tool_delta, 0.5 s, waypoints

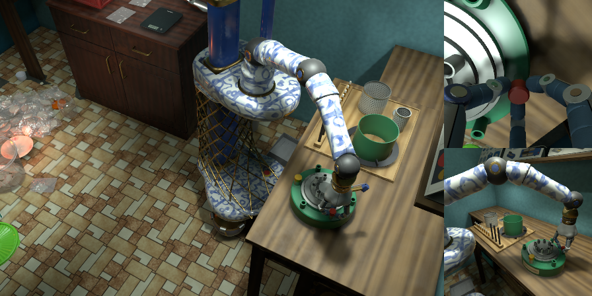R 380 1238 758, 3 100 0, -32 1 -95, 21, tips 0 -18 146, 17 9 146, -16 9 147. Base. Camera 1340, 0 76 65, 100 0 0

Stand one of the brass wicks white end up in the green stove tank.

R500500498500500500505t500495500i503502500m497502500
